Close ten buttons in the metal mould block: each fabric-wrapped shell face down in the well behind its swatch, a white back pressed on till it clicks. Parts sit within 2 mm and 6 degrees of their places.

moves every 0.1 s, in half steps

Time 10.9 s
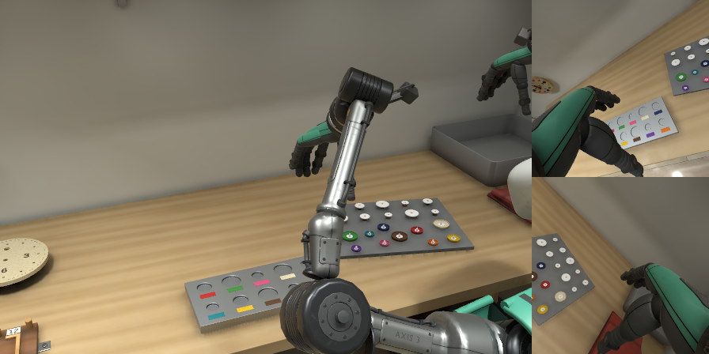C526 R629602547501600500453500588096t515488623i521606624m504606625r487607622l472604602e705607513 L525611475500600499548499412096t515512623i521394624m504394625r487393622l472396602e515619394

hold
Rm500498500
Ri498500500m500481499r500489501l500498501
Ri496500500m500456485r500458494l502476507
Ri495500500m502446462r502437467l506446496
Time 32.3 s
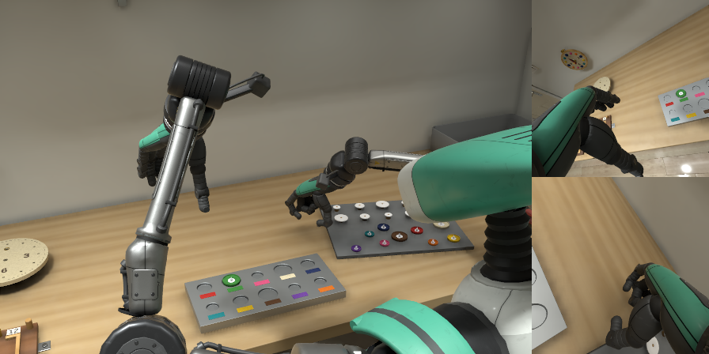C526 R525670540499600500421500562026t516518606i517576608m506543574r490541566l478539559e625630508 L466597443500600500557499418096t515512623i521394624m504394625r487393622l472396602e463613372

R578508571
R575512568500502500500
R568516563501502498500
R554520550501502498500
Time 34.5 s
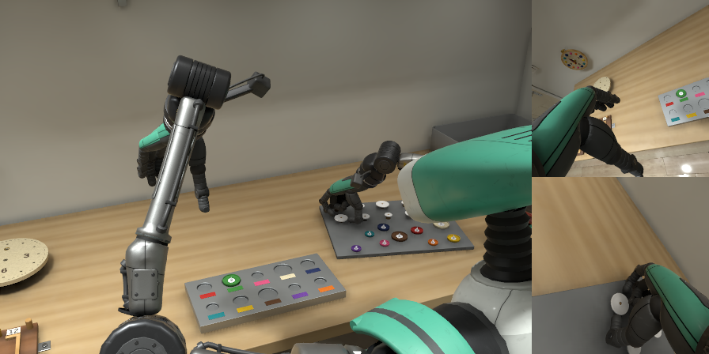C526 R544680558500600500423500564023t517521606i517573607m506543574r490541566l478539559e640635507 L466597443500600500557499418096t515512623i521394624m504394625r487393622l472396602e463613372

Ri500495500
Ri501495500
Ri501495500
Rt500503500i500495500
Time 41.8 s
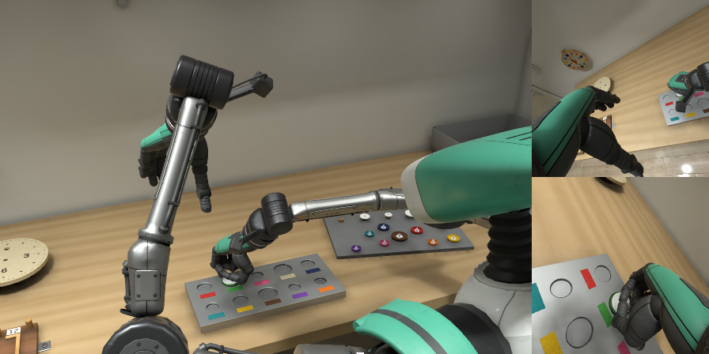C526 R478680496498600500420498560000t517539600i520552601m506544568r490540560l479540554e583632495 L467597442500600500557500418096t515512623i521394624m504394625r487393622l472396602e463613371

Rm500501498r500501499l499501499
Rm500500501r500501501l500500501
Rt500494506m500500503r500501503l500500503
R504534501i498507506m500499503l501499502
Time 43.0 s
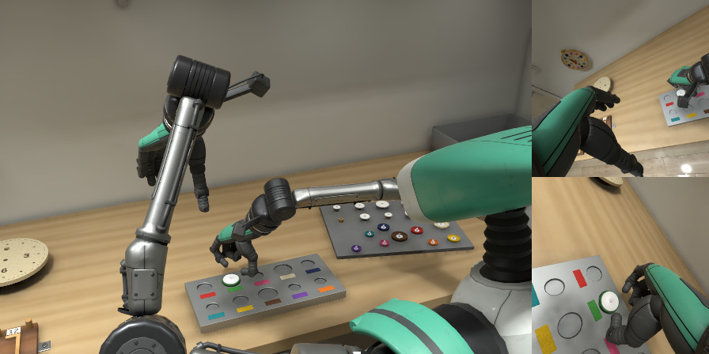C526 R480673498500600500420500560022t517522607i517574609m506544574r490541566l478539560e585629496 L466597443500600500557500418096t515512623i521394624m504394625r487393622l472396602e463613372

R566476528
R583484535
R595488537
R601492539
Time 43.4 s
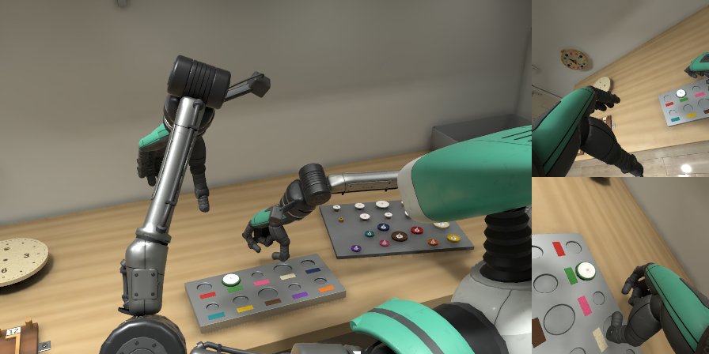C526 R500669506499600500420499560018t517524607i517570608m506544574r490541566l478539560e601627504 L466597443500600500557499418096t515512623i521394624m504394625r487393622l472396602e463613372

R600496541
R600500541
R601504539
R601506539
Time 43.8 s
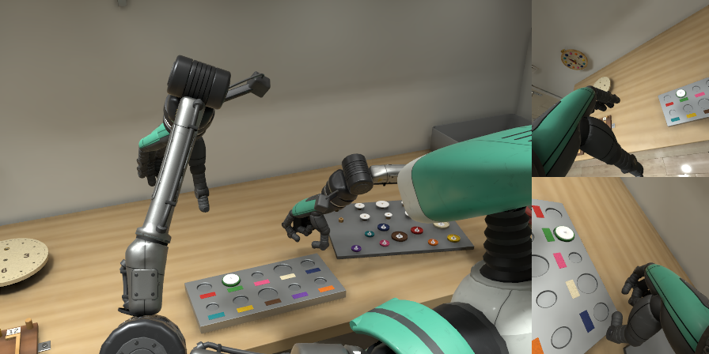C526 R521669514499600500420499560018t517524607i517570608m506544574r490541566l478539560e624628508 L466597443500600500557499418096t515512623i521394624m504394625r487393622l472396602e463613372

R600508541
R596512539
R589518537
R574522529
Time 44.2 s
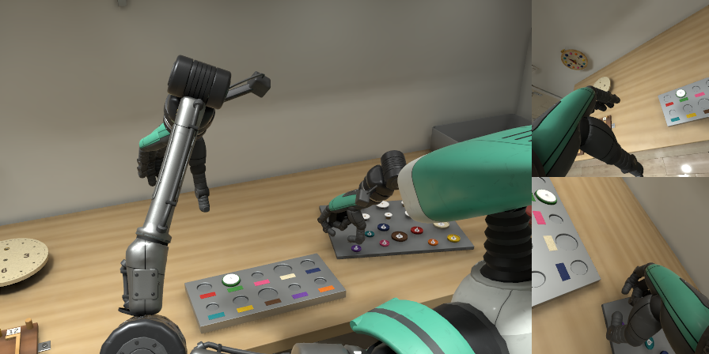C526 R539671522499600500420500560018t517524607i517570608m506544574r490541566l478539560e644630506 L466597443500600500557499418096t515512623i521394624m504394625r487393622l472396602e463613372

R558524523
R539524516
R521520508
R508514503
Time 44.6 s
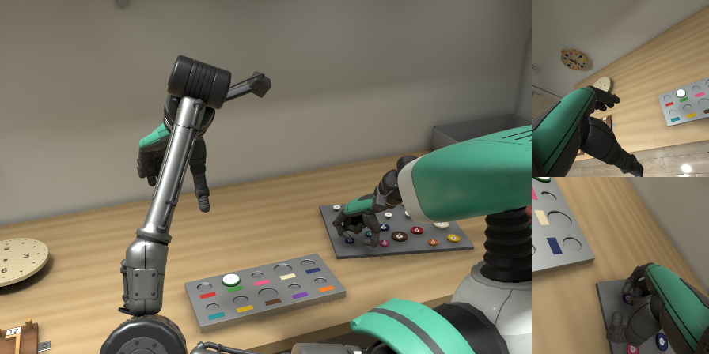C526 R549677525500600499420500560018t517524607i517570608m506544574r490541566l478539560e653632503 L466597443500600500557499418096t515512623i521394624m504394625r487393622l472396602e463613372

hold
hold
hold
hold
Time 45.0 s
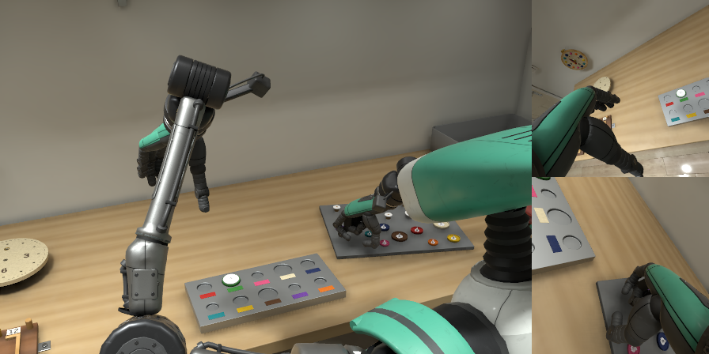C526 R549677526500600499420500560018t517524607i517570608m506544574r490541566l478539560e653632503 L466597443500600500557499418096t515512623i521394624m504394625r487393622l472396602e463613372

hold
R497494508
R495486519
R490486539502498501500
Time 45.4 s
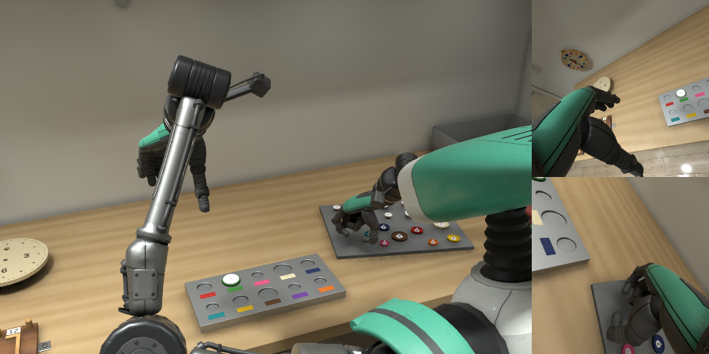C526 R548676528500600499420500560018t517524607i517570608m506544574r490541566l478539560e652632503 L466597443500600500557499418096t515512623i521394624m504394625r487393622l472396602e463613372

R486492557
R483500558500500500500
R486504550
R491506535
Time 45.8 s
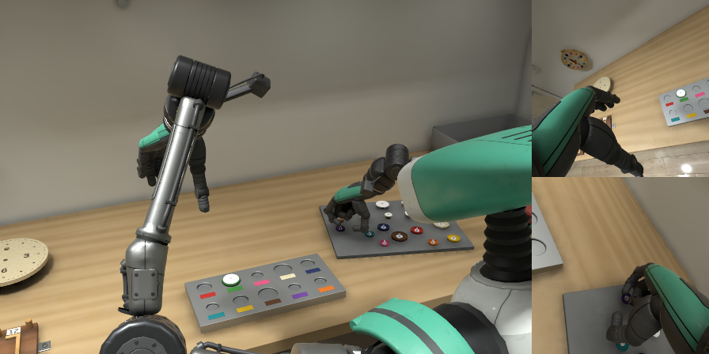C526 R545676540500600499420501559018t517524607i517570608m506544574r490541566l478539560e647632505 L466597443500600499557499418096t515512623i521394624m504394625r487393622l472396602e463613372

R495506519
R499504508
R499502502
hold
hold
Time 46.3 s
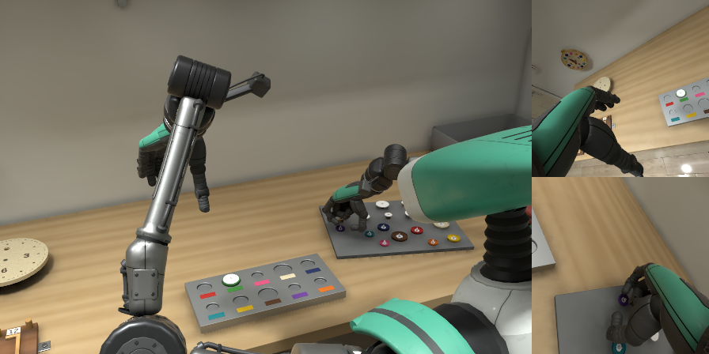C526 R544677542500600500420500560018t517524607i517570608m506544574r490541566l478539560e646633506 L466597443500600500557499418096t515512623i521394624m504394625r487393622l472396602e463613372

R499494504500496500500
R498488512502494501500
R494490521502490501500
R492496527500488500500
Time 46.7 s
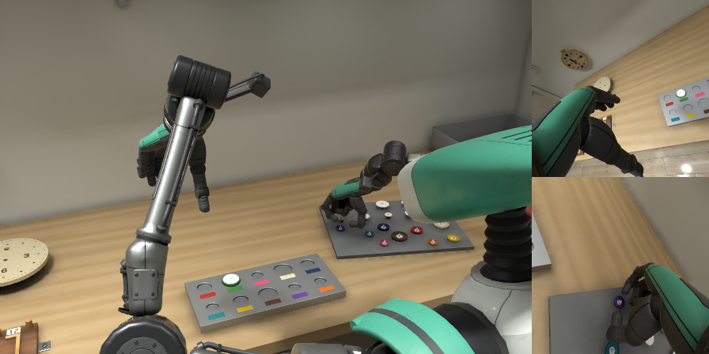C526 R543675544500600500417500556018t517524607i517570608m506544574r490541566l478539560e644633506 L466597443500600500557499418096t515512623i521394624m504394625r487393622l472396602e463613372

R494500523500490500500
R497502514500492500500
R499502504
hold
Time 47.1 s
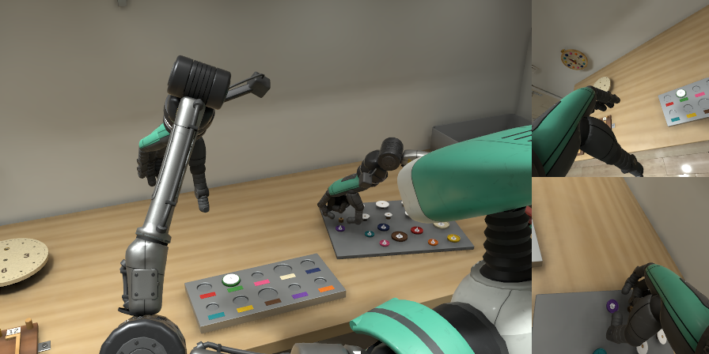C526 R542675548500600500414500551018t517524607i517570608m506544574r490541566l478539560e642633506 L466597443500600500557499418096t515512623i521394624m504394625r487393622l472396602e463613372

hold
R499514502
R501526503
R501528503
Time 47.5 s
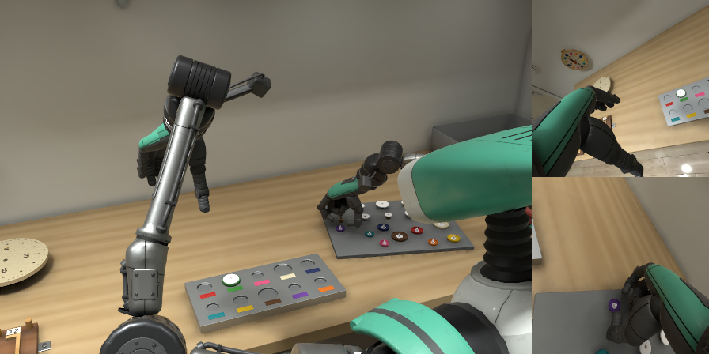C526 R542677548500600500414500551018t517524607i517570608m506544574r490541566l478539560e642634506 L466597443500600500557499418096t515512623i521394624m504394625r487393622l472396602e463613372

R502520501
R500512500
R501508498
R501506498
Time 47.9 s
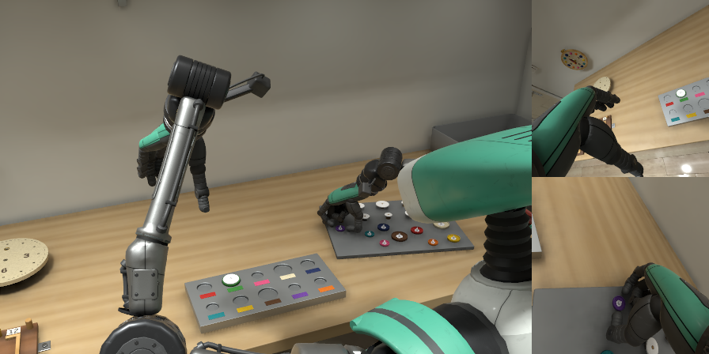C526 R542681548500600500414500551018t517524607i517570608m506544574r490541566l478539560e642635506 L466597443500600500557499418096t515512623i521394624m504394625r487393622l472396602e463613372

R500504500
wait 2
Rt500501500i500497500
Rt500503500i501495500
Rt500503500
